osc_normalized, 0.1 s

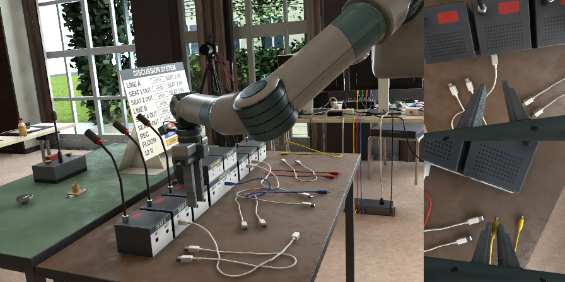R 542 -482 83, 1 -1 -100, 18 -98 1, 12. L 564 346 112, -1 0 -100, 0 -100 0, 34. Base. Camera 47 1338 516, 41 -89 -21, -91 -40 -8

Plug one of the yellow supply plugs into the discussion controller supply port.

[0.005, 0.155, 0.061, 0.002, 0.003, -0.014, 1.00, -0.140, 0.028, 0.094, 0.003, 0.016, 0.000, 0.47, 0.000, 0.000, 0.000]
